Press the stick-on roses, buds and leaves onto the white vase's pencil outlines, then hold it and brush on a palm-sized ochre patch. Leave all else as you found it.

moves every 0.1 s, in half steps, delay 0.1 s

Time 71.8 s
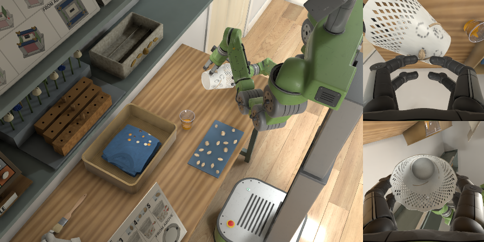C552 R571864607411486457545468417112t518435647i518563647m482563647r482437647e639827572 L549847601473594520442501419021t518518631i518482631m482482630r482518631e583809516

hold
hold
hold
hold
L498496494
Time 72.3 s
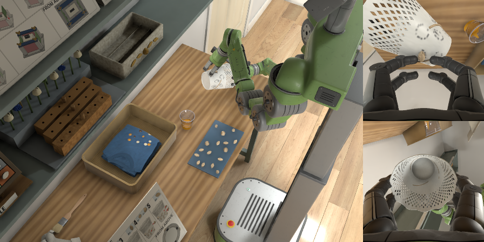C552 R571864606411486457545468417112t518435647i518563647m482563647r482437647e639827572 L549847601473594520442501419021t518518631i518482630m482482630r482518631e583809516

L496496493
L496496493
hold
hold
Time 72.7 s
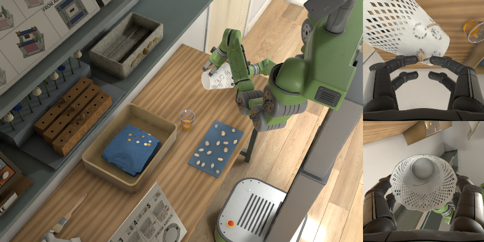C552 R571864606411486457545468417112t518435647i518563647m482563647r482437647e639827572 L549847600473594520442501419021t518518631i518482630m482482630r482518631e583810515

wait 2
L502494499
L503490500
L495488497
L485492492
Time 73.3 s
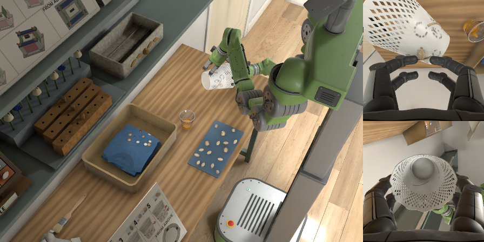C552 R571864607411486457545468417112t518435647i518563647m482563647r482437647e639827572 L548845601473594520442501419021t518518631i518482630m482482630r482518631e582809516

L485498492
L495504494
L500506497
L503508497
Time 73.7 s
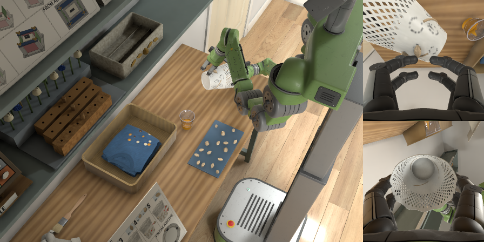C552 R571864606411486457545468417112t518435647i518563647m482563647r482437647e639827572 L546846600473594520442501419021t518518631i518482630m482482630r482518631e582809515

hold
L502500496i500500501
L500494497
L503488497
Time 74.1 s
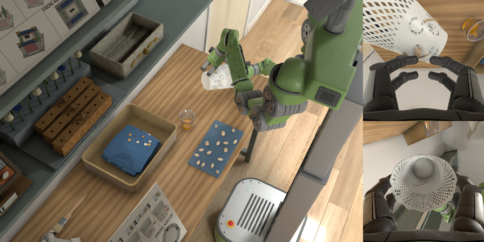C552 R571864606411486457545468417112t518435647i518563647m482563647r482437647e639827572 L547847600473594520442501419020t518518631i518482630m482482630r482518631e582809515

L510490499
L516496500
L513506500
L506508498
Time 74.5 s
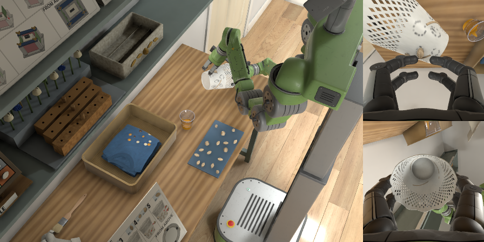C552 R571864606411486457545468417112t518435647i518563647m482563647r482437647e639827572 L549846600473594520442501419021t518518631i518482631m482482630r482518631e583809516

L502506496
L499502496
hold
hold
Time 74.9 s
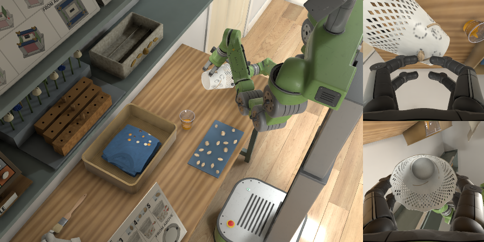C552 R571864606411486457545468417112t518435647i518563647m482563647r482437647e639827572 L549847600473594520442501419021t518518631i518482631m482482630r482518631e583810515

hold
L502498496502500499500
L498498494
L498498494
L498498494
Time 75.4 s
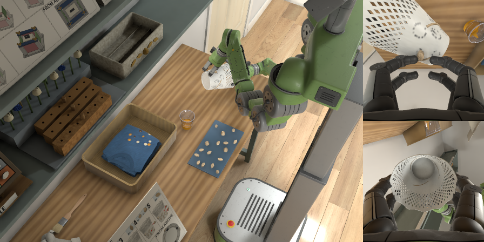C552 R571864606411486457545468417112t518435647i518563647m482563647r482437647e639827572 L548847600474594521442502419021t518518631i518482631m482482630r482518631e582810515

hold
Li500501499
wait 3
Li500502499
L500496494
hold
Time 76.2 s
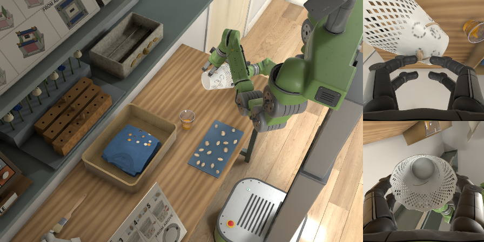C552 R571864606411486457545468417112t518435647i518563647m482563647r482437647e639827572 L548847600474594521442502419021t518518631i518481631m482482630r482518631e582810515

hold
L502498499
L503500500i500500501
L504500502
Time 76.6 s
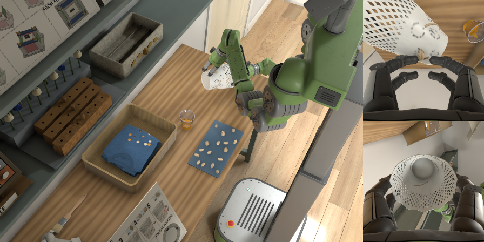C552 R571864606411486457545468417112t518435647i518563647m482563647r482437647e639827572 L548847600474594521442502419020t518518631i518483630m482482630r482518631e582810515

hold
hold
L500498494
L499498493
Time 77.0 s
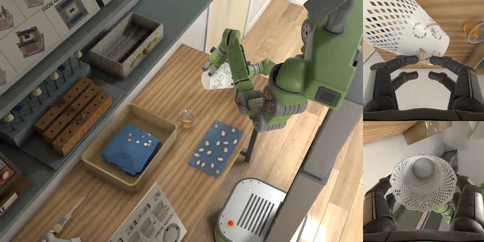C552 R571864607411486457545468417112t518435647i518563647m482563647r482437647e639827572 L549847600474594521442502419020t518518631i518482631m482482630r482518631e582810515

hold
L499498496
hold
hold
hold
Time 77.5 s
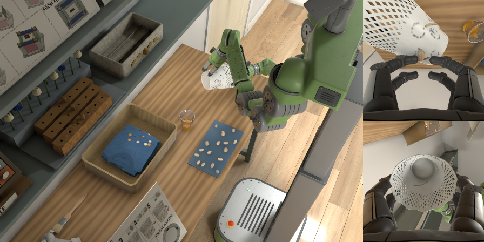C552 R571864606411486457545468417112t518435647i518563647m482563647r482437647e639827572 L548847600474594521442502419020t518518631i518482631m482482630r482518631e582810515

hold
hold
Rt499526503i501456501m501459501r501537501
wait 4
L502492496
L503488497
L506490500503504500500
L507498499506508500500
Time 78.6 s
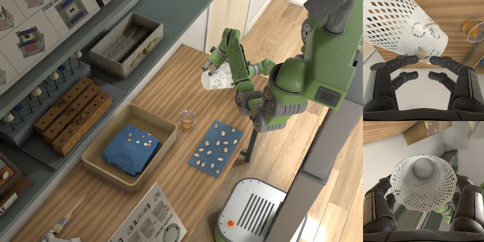C552 R571864606411486457545468417112t518435647i518563647m482563647r482437647e639827572 L549845600474594522441502419020t518518631i518482631m482482630r482518631e582810515

L506504498
L503506497503504500500
hold
hold
